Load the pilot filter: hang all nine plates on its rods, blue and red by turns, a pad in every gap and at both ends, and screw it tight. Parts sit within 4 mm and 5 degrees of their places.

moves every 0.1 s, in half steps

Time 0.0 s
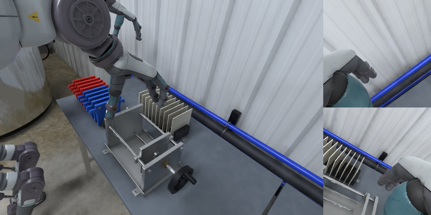C536 R490569345500600501582499557119t521486652i530630654m506630655e386508250 L462566486500600500419501442119t522514652i530370654m506370654e354547539

hold
Li499500500m500502500
Li497500500m500524498
Li495500500m500553482
Li494500499m502565454
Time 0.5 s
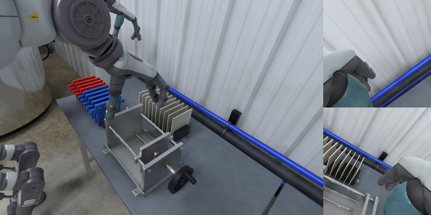C536 R490569345500600501582499557119t521486652i530630654m506630655e386508250 L462566486500600500419501442101t522514652i526371653m506413643e354547539

Li495500499m503546449
Li497498499m502519465
hold
Lm500502492
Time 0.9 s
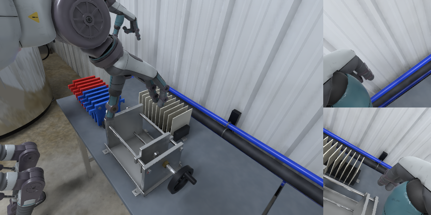C536 R490569345500600501582499557119t521486652i530630654m506630655e386508250 L462566486500600500419501442085t522514652i522371653m508445598e354547539

Lm500501494
Ri499500500m500498500
Ri497500500m500476498
Ri494500500m501446482
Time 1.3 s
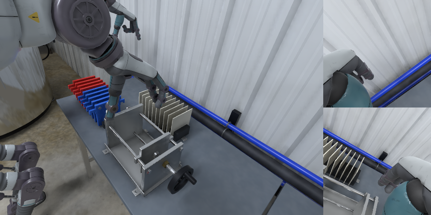C536 R490569345500600501582499557115t521486652i528629653m506613653e386508250 L462566487500600500419501442085t522514652i522370653m508446593e354547539

Ri493500499m502435454
Rm502454449
Rm502481465
hold
